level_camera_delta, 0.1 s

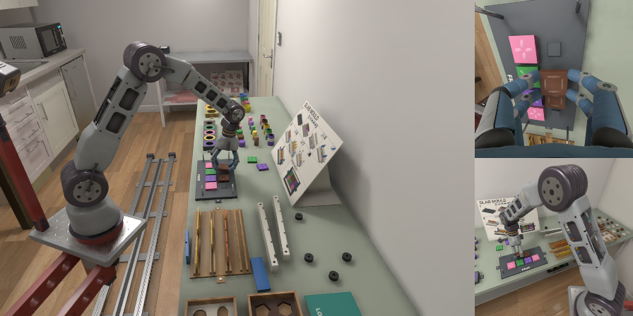R -66 660 1070, -17 98 -1, 98 18 8, 40, tips 18 -28 146, 18 28 146, -18 28 146, -18 -28 146. Base. Camera 708, -1 50 86, 100 1 0

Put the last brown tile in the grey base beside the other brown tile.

R499504500500499500485t500511497i500485496m500485496r500515496 B500500500
